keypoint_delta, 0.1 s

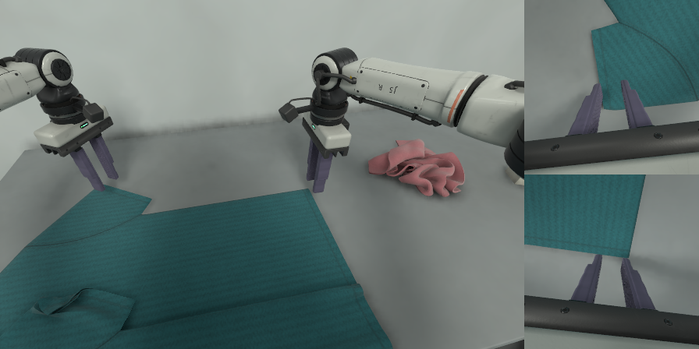R 125 414 446, 1 100 -1, -21 1 98, 33. L -373 413 450, 0 100 -1, -31 0 -95, 32. Base. Head 0 41. Camera 628, 0 66 75, 100 0 0

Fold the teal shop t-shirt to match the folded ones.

R486515505500500502500500502 L490516505498500502502500501 B500500500
